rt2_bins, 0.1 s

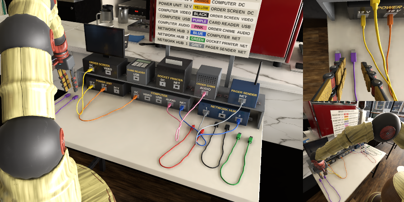R 456 652 75, 17 7 -98, 40 -92 0, 36. Base. Camera -83 -434 682, 62 60 -51, 71 -70 3

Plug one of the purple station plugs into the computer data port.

0 128 128 127 128 128 128 186 128 128 128
